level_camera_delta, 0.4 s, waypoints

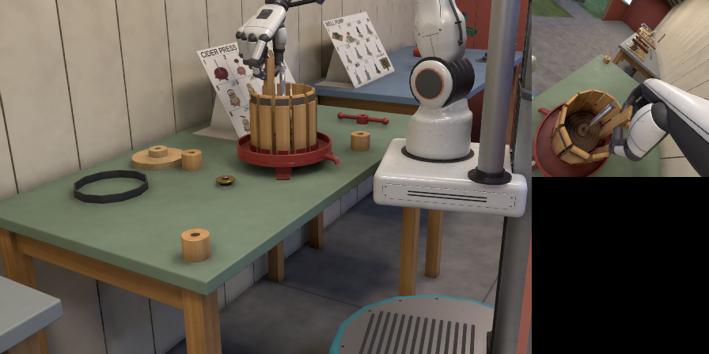R -6 318 1625, -3 100 -3, -53 -4 -84, 17, tips 25 40 154, 24 92 156, 9 63 93, -14 60 83, -31 58 75. Base. Camera 1302, -1 34 94, 100 3 0

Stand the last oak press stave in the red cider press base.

R456521528496499494485t501506499i501494498m500501497r499501497l500501497 B500499500
